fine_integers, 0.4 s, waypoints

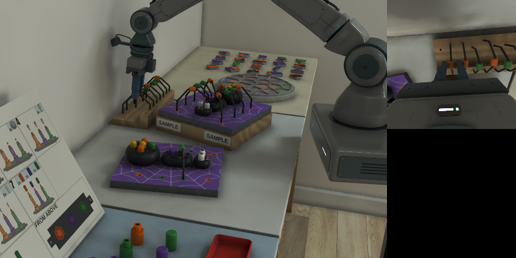R 693 -167 892, 9 -1 -100, -19 -98 0, 24. Base. Camera 466 1450 1419, 3 -93 -36, -100 -5 5
69317,-16689,89153,31174,-3034,1403,2443,0,0,0

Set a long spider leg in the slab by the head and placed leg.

69326,-16689,89040,31171,-3037,1405,43,9,0,3
